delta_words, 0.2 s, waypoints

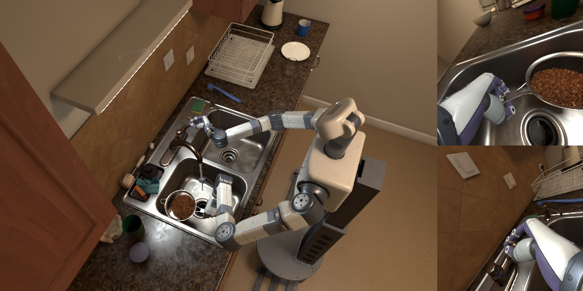R -149 1403 1080, -91 37 20, 18 -9 98, 0, tips 16 42 123, 21 49 124, 4 54 126, -12 46 121, -27 49 109. L -67 1576 625, -30 95 5, 22 2 98, 0, tips 17 -42 106, 19 -51 109, 7 -44 66, -10 -41 58, -22 -41 53. Base. Camera 2427, 0 83 55, 100 0 0

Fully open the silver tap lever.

R right 6 down 3 near 2 tipnear 1t505533481i498482491m502481488r501497498l500500500 L right 1 up 2 near 1 tipaway 0t503487492i503511491m500500501r501500501l500500500 B500501500
